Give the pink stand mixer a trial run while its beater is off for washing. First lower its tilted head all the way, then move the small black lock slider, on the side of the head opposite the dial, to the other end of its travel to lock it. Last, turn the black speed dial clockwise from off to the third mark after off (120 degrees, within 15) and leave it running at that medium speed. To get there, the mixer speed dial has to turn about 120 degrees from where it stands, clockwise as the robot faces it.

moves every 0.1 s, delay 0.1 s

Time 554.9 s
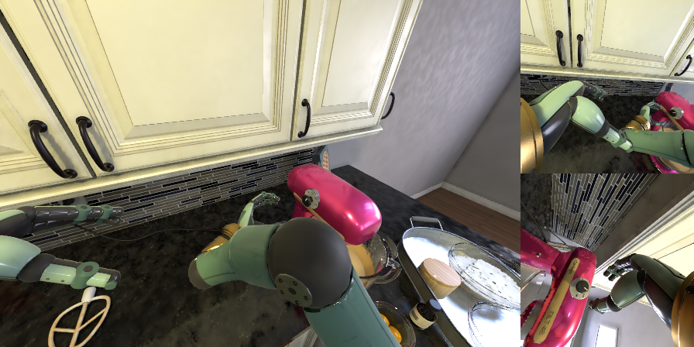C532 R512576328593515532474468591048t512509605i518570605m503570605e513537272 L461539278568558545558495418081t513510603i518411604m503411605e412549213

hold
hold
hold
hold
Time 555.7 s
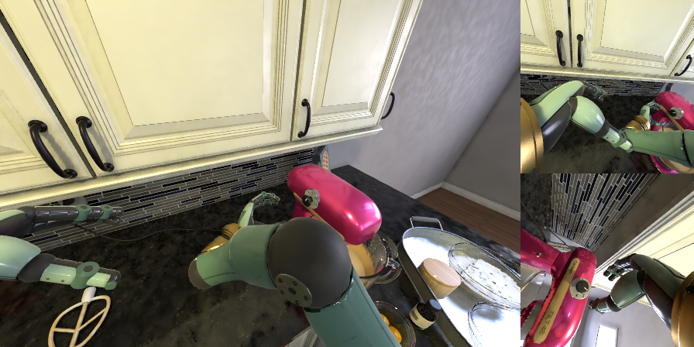C532 R512576328593515532474468591048t512509605i518570605m503570605e513537272 L461539278568558545558495418081t513510603i518411604m503411605e412549213

hold
hold
hold
hold
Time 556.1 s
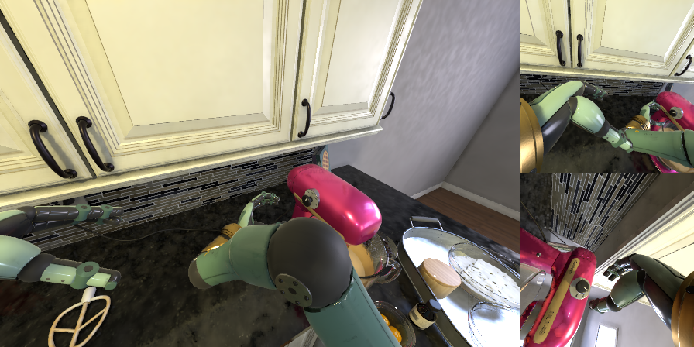C532 R512576328593515532474468591048t512509605i518570605m503570605e513537272 L461539278568558545558495418081t513510603i518411604m503411605e412549213

hold
hold
hold
hold
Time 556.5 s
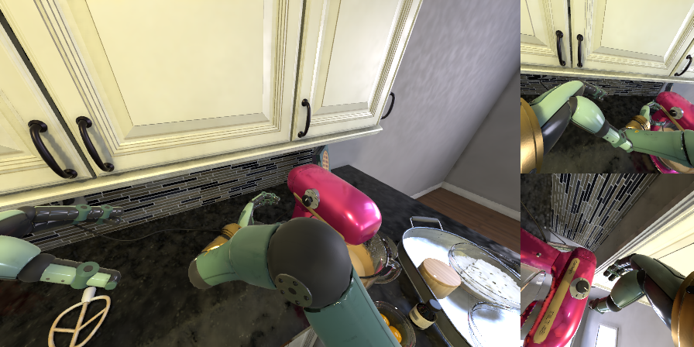C532 R512576328593515532474468591048t512509605i518570605m503570605e513537272 L461539278568558545558495418081t513510603i518411604m503411605e412549213

hold
hold
hold
hold
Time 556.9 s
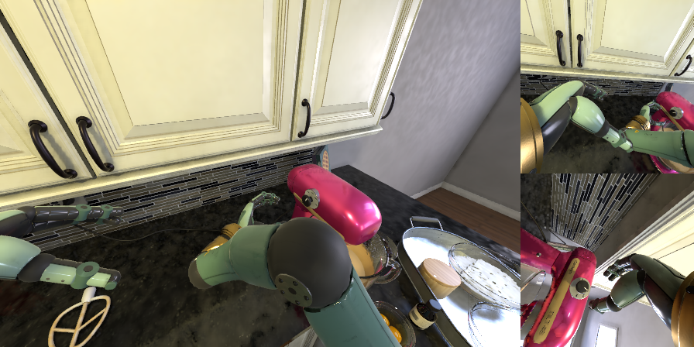C532 R512576328593515532474468591048t512509605i518570605m503570605e513537272 L461539278568558545558495418081t513510603i518411604m503411605e412549213

hold
hold
hold
hold
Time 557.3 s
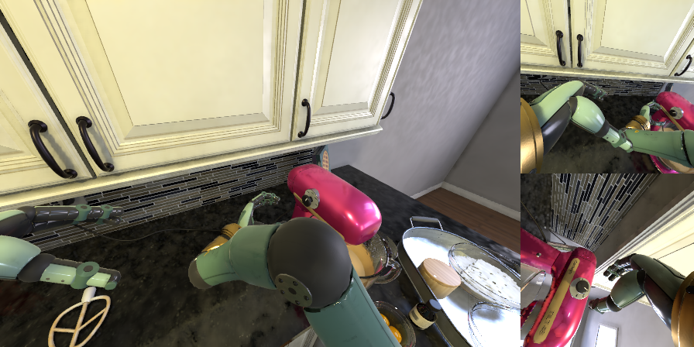C532 R512576328593515532474468591048t512509605i518570605m503570605e513537272 L461539278568558545558495418081t513510603i518411604m503411605e412549213

hold
hold
hold
hold
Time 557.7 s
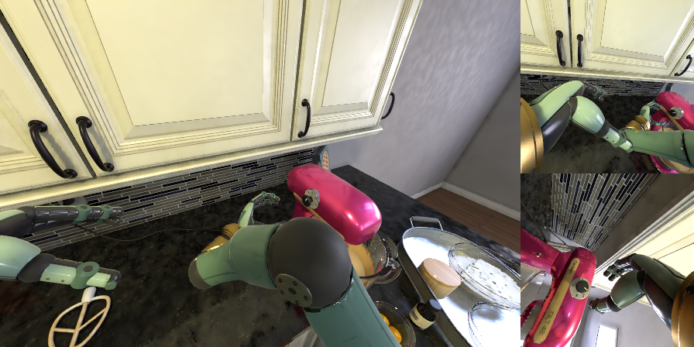C532 R512576328593515532474468591048t512509605i518570605m503570605e513537272 L461539278568558545558495418081t513510603i518411604m503411605e412549213

hold
hold
hold
hold
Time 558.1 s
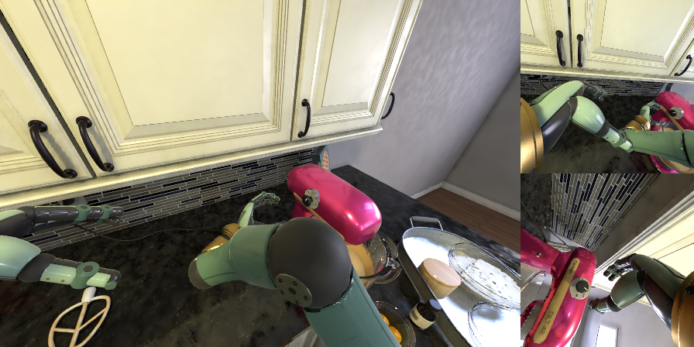C532 R512576328593515532474468591048t512509605i518570605m503570605e513537272 L461539278568558545558495418081t513510603i518411604m503411605e412549213

hold
hold
hold
hold
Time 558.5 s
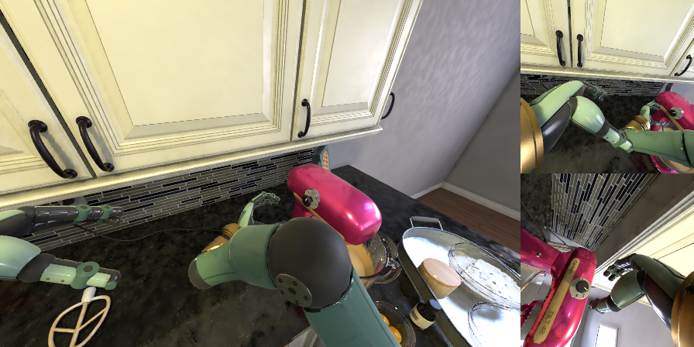C532 R512576328593515532474468591048t512509605i518570605m503570605e513537272 L461539278568558545558495418081t513510603i518411604m503411605e412549213

hold
hold
hold
hold
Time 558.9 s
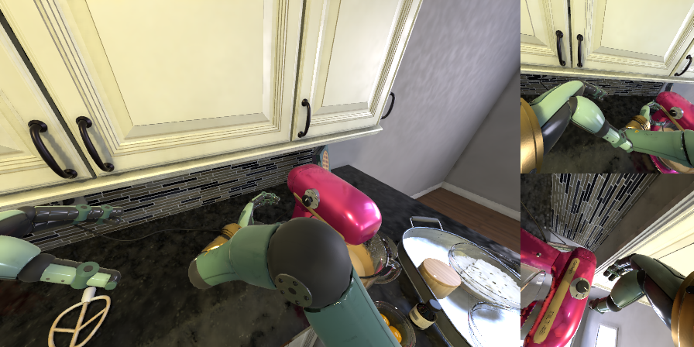C532 R512576328593515532474468591048t512509605i518570605m503570605e513537272 L461539278568558545558495418081t513510603i518411604m503411605e412549213

hold
hold
hold
hold
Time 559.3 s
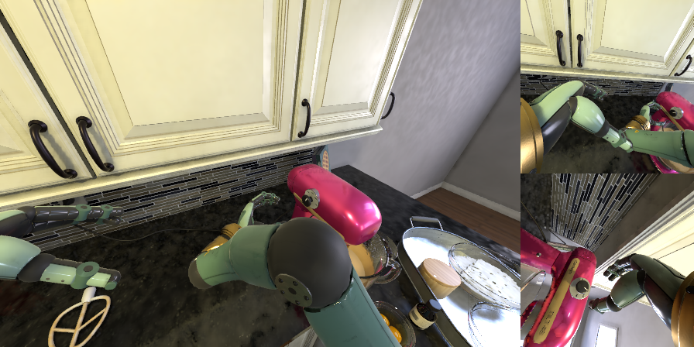C532 R512576328593515532474468591048t512509605i518570605m503570605e513537272 L461539278568558545558495418081t513510603i518411604m503411605e412549213

hold
hold
hold
hold
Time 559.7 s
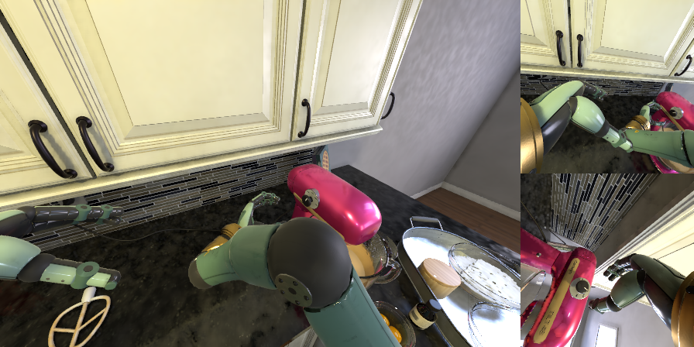C532 R512576328593515532474468591048t512509605i518570605m503570605e513537272 L461539278568558545558495418081t513510603i518411604m503411605e412549213

hold
hold
hold
hold
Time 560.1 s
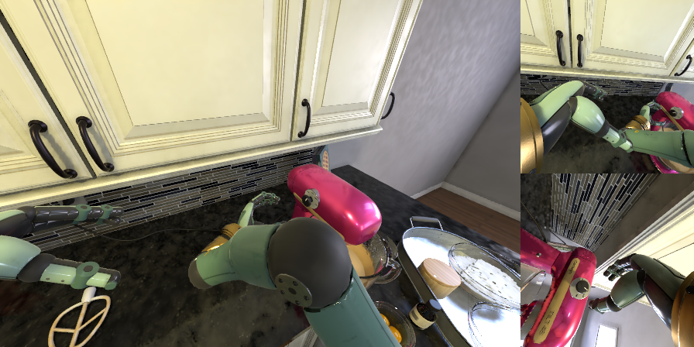C532 R512576328593515532474468591048t512509605i518570605m503570605e513537272 L461539278568558545558495418081t513510603i518411604m503411605e412549213

hold
hold
hold
hold
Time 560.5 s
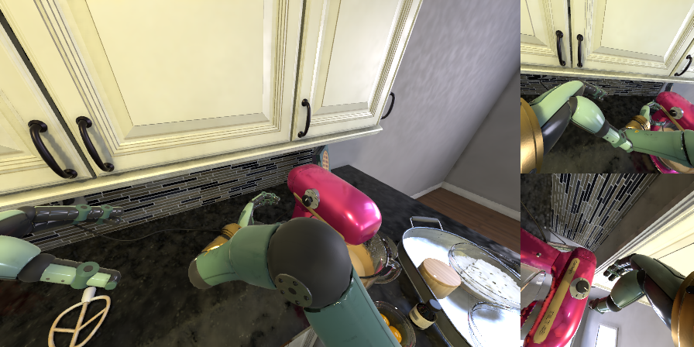C532 R512576328593515532474468591048t512509605i518570605m503570605e513537272 L461539278568558545558495418081t513510603i518411604m503411605e412549213

hold
hold
hold
hold
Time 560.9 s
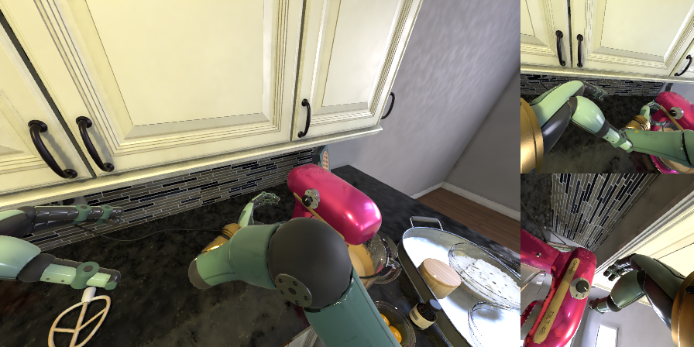C532 R512576328593515532474468591048t512509605i518570605m503570605e513537272 L461539278568558545558495418081t513510603i518411604m503411605e412549213

hold
hold
hold
hold
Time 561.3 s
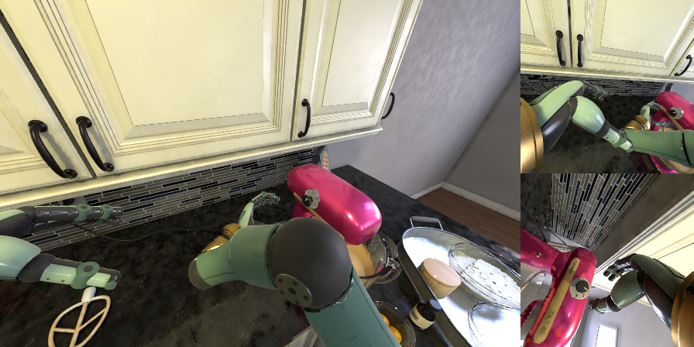C532 R512576328593515532474468591048t512509605i518570605m503570605e513537272 L461539278568558545558495418081t513510603i518411604m503411605e412549213

hold
hold
hold
hold
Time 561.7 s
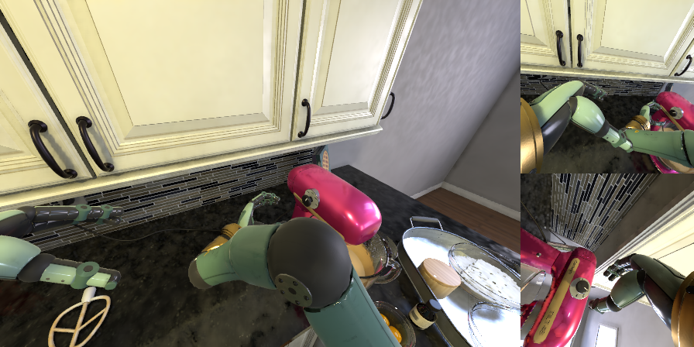C532 R512576328593515532474468591048t512509605i518570605m503570605e513537272 L461539278568558545558495418081t513510603i518411604m503411605e412549213

hold
hold
hold
hold
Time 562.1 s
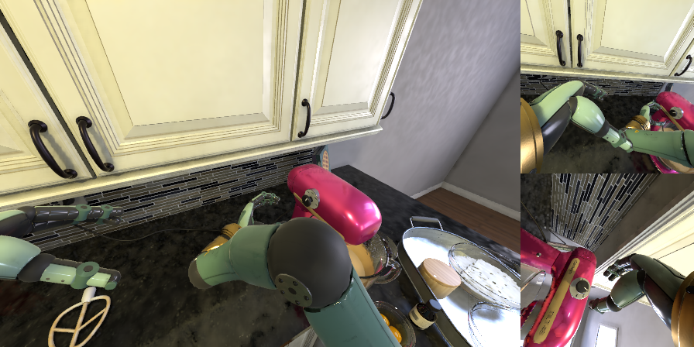C532 R512576328593515532474468591048t512509605i518570605m503570605e513537272 L461539278568558545558495418081t513510603i518411604m503411605e412549213

hold
hold
hold
hold
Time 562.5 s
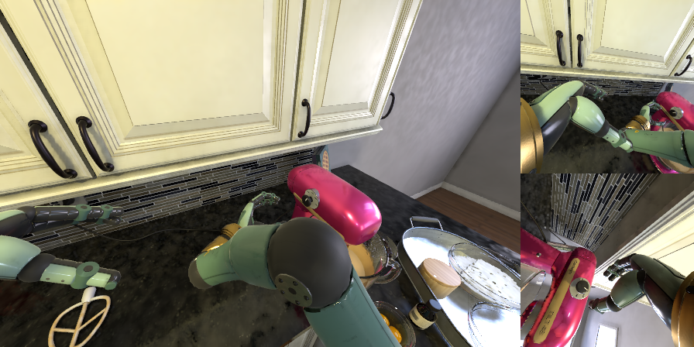C532 R512576328593515532474468591048t512509605i518570605m503570605e513537272 L461539278568558545558495418081t513510603i518411604m503411605e412549213

hold
hold
hold
hold
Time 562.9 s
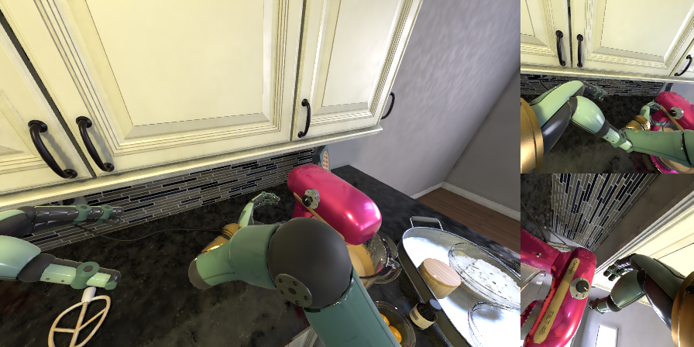C532 R512576328593515532474468591048t512509605i518570605m503570605e513537272 L461539278568558545558495418081t513510603i518411604m503411605e412549213

hold
hold
hold
hold
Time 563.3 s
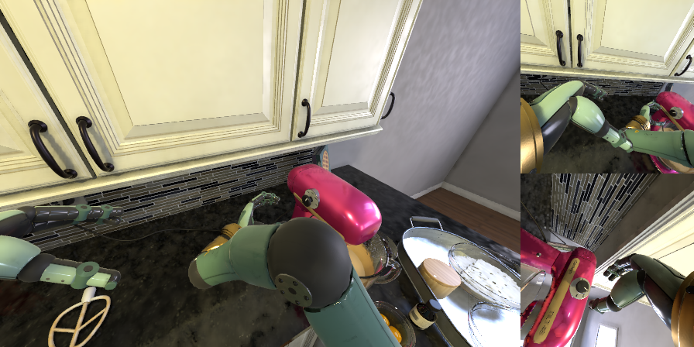C532 R512576328593515532474468591048t512509605i518570605m503570605e513537272 L461539278568558545558495418081t513510603i518411604m503411605e412549213

done
